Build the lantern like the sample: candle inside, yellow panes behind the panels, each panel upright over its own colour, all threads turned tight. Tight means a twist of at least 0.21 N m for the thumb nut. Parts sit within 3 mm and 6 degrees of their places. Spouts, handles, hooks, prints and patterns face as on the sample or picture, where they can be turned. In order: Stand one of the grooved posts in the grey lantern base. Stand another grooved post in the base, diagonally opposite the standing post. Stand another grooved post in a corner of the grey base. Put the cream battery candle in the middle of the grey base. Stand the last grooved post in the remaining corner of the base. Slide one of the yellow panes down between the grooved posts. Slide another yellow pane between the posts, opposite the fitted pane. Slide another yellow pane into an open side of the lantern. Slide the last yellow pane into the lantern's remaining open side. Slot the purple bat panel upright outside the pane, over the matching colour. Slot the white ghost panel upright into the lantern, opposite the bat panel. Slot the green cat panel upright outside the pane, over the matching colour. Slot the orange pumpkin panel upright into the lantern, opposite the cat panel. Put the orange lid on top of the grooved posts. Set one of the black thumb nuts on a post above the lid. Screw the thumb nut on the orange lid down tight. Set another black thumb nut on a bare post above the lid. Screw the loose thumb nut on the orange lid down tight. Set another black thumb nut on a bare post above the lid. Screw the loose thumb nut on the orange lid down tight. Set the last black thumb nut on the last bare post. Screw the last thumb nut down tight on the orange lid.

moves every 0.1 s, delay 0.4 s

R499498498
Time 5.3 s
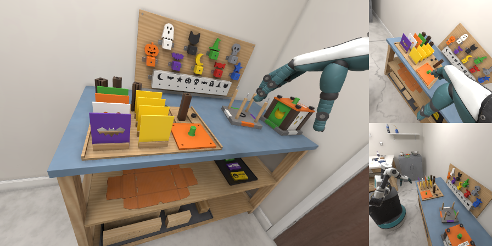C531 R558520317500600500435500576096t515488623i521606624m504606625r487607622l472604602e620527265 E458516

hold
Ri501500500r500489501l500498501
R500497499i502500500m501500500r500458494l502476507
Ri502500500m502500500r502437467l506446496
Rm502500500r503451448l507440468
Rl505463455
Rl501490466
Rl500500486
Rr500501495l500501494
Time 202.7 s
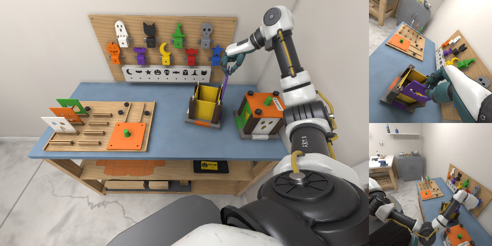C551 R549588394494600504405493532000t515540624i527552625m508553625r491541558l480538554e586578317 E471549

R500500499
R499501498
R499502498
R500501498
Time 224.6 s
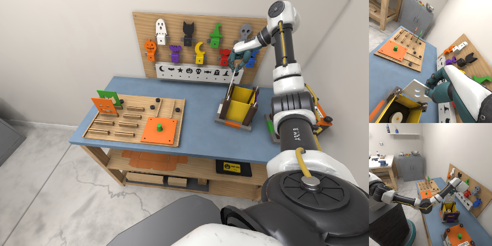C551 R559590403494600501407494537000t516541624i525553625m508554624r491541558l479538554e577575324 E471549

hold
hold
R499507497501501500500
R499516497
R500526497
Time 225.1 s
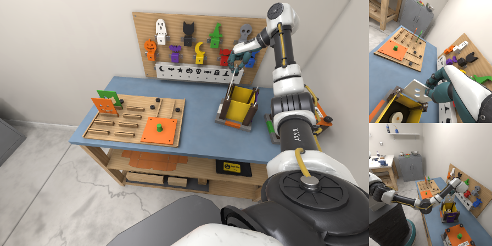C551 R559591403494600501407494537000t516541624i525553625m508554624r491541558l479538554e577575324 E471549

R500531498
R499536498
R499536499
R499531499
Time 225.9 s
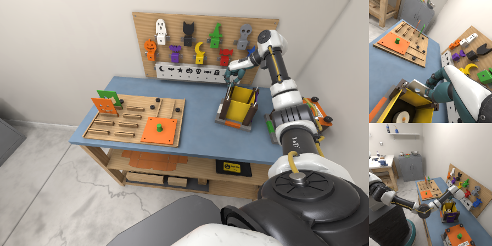C551 R559613403494600501408494538000t516541624i525553625m508554624r491541558l479538554e580583318 E471549

R499500498
hold
hold
Rt503528487i495485493m498488494
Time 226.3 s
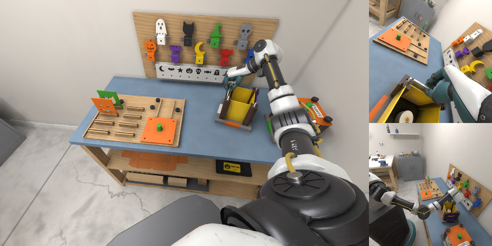C551 R559618403494600502408494538000t516541624i525553625m508554624r491541558l479538554e580585317 E471549

Rt501510497i498495498m499496498
Rt500499500i501501500m500501500
Rt500497500i501503500m500503500
Rt500495500i501504500m500504500
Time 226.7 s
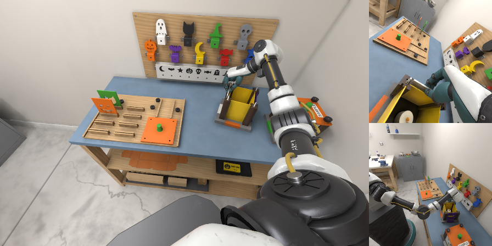C551 R559618403494600502408494538000t516541624i524553625m508554624r491541558l479538554e580585317 E471549

Rt500486500i501514500m500513500r500500503l500500503
Rt499483500i500512499m498511500r500500504
Rt499482500i499507499m498507500r500499503
Rt499496500i499501500r499500502l500500502
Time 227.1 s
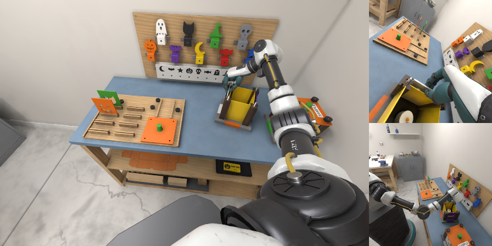C551 R559618403494600502408494538003t516539624i524557626m509557625r491541558l479538554e580585317 E471549

Rt500502500m499500500r499500502
Rr500500502
Rr500500502l500501501
R500497499r500500502
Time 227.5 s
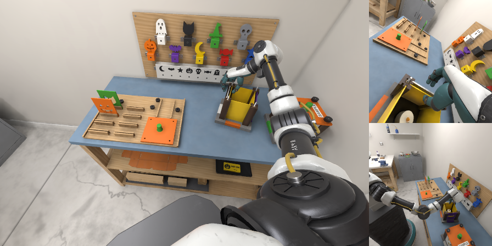C551 R559619402494600501408494538031t515522624i524568625m507568625r490540562l479538557e580585317 E471549

R500492499r500500502l500501501
R499487498
R499485498
R500487498
R500491498
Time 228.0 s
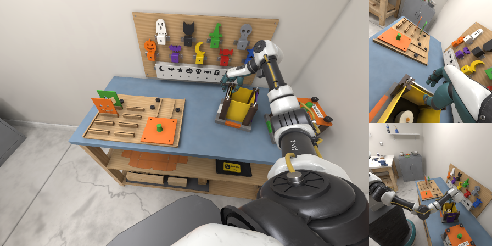C551 R559618403494600501408494538027t515526624i524567625m506568625r490540565l479539559e580585317 E471549

hold
hold
hold
B502503503
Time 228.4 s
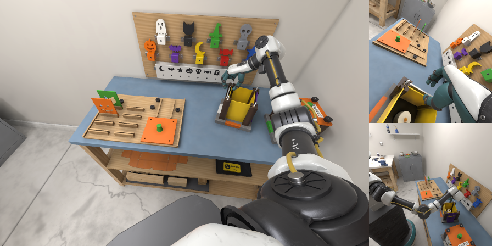C551 R559613403494600502408494538027t515526624i524567625m506568625r490540566l478539559e581583318 E471549

B509512511
B519525522
B527536531
B532543538
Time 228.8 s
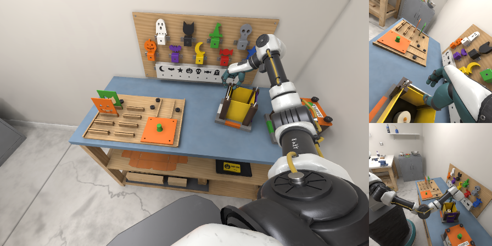C551 R559613403494600502408494538027t515526624i524567625m506568625r490540566l478539559e580583318 E471549

B534545540
B532543538
B526535532
B517523522
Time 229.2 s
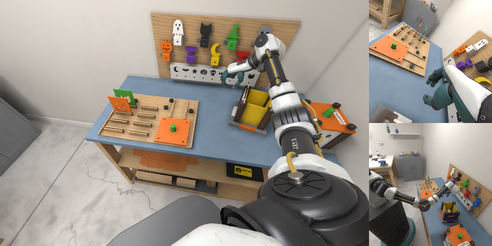C551 R557613403494600502408494538027t515526624i524567625m506568625r490540566l478539559e579584318 E471549

B507510510
hold
hold
hold
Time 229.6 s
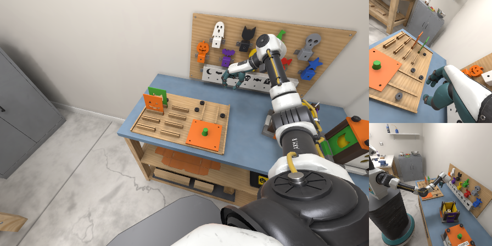C551 R561613402495600501407495538027t515526624i524567625m506568625r490540566l478539559e584583317 E471549

hold
R493497499500500500500
hold
hold
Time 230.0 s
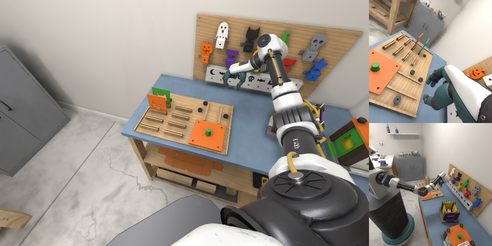C551 R559613403494600502408494538027t515526624i524567625m506568625r490540566l478539559e580583318 E471549

hold
hold
hold
R498487498
